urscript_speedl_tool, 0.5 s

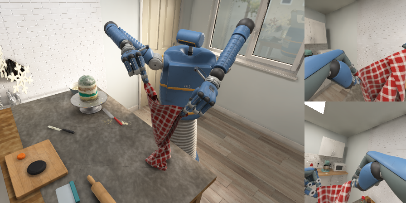R -19 408 917, 41 69 -59, -11 -61 -79, 0, tips 26 59 199, 31 82 200, 11 72 101, -18 69 90. L 204 556 843, -60 76 -26, 4 35 94, 0, tips 32 -62 199, 39 -85 201, 11 -72 102, -19 -69 90. Camera 960, 2 50 86, 100 -5 0

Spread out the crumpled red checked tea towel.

speedl(in_tool([-0.129, -0.045, -0.039, 0.15, 0.23, 0.39]), a=5) # right
rq_move(255) # right
set_thumb([0.000, 0.000, 0.000]) # right
set_index([0.000, 0.000, 0.000]) # right
set_middle([0.000, 0.000, 0.000]) # right
set_ring([0.000, 0.000, 0.000]) # right
speedl(in_tool([0.151, -0.041, -0.138, 0.32, -0.43, 0.21]), a=5) # left
rq_move(255) # left
set_thumb([0.000, 0.000, 0.000]) # left
set_index([0.000, 0.000, 0.000]) # left
set_middle([0.000, 0.000, 0.000]) # left
set_ring([0.000, 0.000, 0.000]) # left
